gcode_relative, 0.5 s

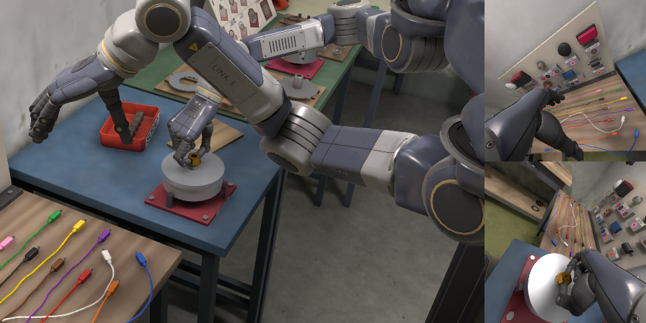R 469 -231 91, 0 0 -100, 57 82 0, 9, tips 18 30 107, 18 63 108, 6 44 64, -10 41 57, -21 41 52. L 589 66 337, 0 0 -100, -100 0 0, 96, tips 15 12 123, 21 -106 124, 4 -106 125, -13 -107 122, -28 -104 102. Base. Camera 351 742 803, 1 -81 -58, -99 -8 9

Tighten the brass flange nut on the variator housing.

T1 G91 G1 X-2.2 Y-0.2 Z-1.1 A-0.1 B0.5 C-43.4 S0.0
T1 M100 (thumb) -0.8 -1.8 0.7
T1 M100 (index) -0.1 1.7 1.6
T1 M100 (middle) 0.0 1.8 -1.4
T1 M100 (ring) -0.6 2.4 -1.1
